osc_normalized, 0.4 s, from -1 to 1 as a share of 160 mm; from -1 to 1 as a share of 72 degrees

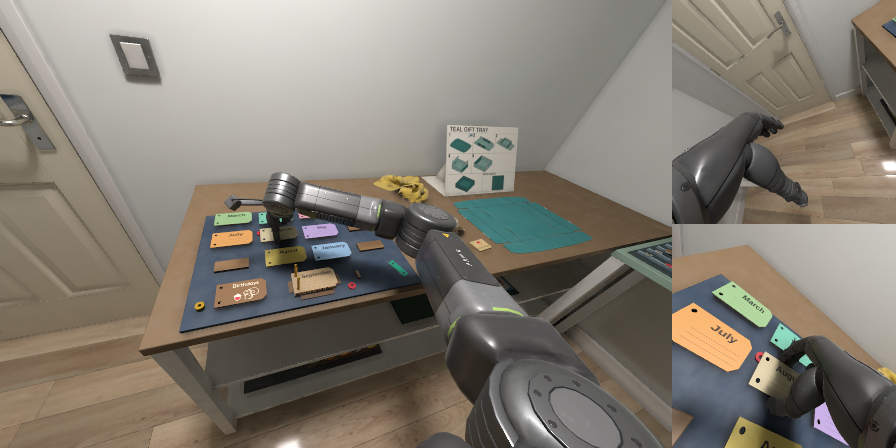R 635 -256 24, 1 0 -100, 94 -35 1, 55, tips 15 11 125, 24 80 125, 7 81 126, -10 40 66, -21 39 60. L 405 450 288, 0 0 -100, -100 0 0, 96, tips 15 12 123, 21 -106 124, 4 -106 125, -13 -107 122, -28 -104 102. Base. Head -38 30. Camera 153 -54 469, 59 -53 -61, -60 -79 11

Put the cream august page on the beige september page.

[0.000, 0.000, 0.000, 0.000, 0.000, 0.000, 0.19, 0.006, 0.067, -0.012, -0.002, -0.015, -0.005, -0.006, -0.014, -0.014, 0.000, 0.000, -0.026, 0.007, -0.003, -0.018, 0.000, 0.000, 0.000, 0.000, 0.000, 0.000, -1.00, 0.000, 0.000, 0.000, 0.000, 0.000, 0.000, 0.000, 0.000, 0.000, 0.000, 0.000, 0.000, 0.000, 0.000, 0.000, 0.000, 0.000, 0.000, 0.000, 0.000]
